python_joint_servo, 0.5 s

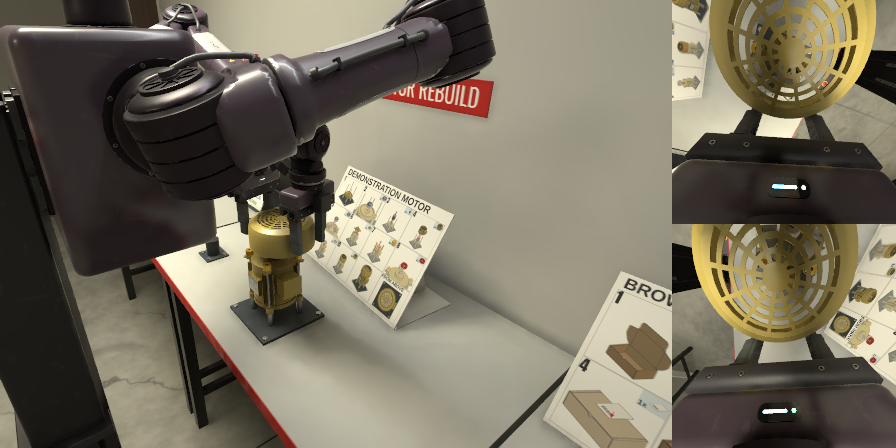R joints 108 14 -109 118 -70 9 87, 348 -11 250, 0 -1 -100, 97 26 0, 60. L joints 113 39 -115 138 -70 4 112, 309 130 249, 0 0 -100, -96 -27 0, 60. Torso joints 863. Base. Camera -60 -602 635, 57 70 -43, 78 -62 2
right.servo_j([1.889, 0.252, -1.898, 2.057, -1.219, 0.155, 1.519])
right.gripper.move(0.060)
left.servo_j([1.964, 0.674, -2.008, 2.406, -1.229, 0.065, 1.951])
left.gripper.move(0.060)
torso.move(0.863)
base.move(0.000, 0.000, 0.000)

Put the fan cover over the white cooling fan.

right.servo_j([1.848, 0.069, -1.874, 1.870, -1.217, 0.175, 1.519])
right.gripper.move(0.059)
left.servo_j([1.999, 0.884, -2.113, 2.416, -1.242, 0.025, 1.746])
torso.move(0.864)
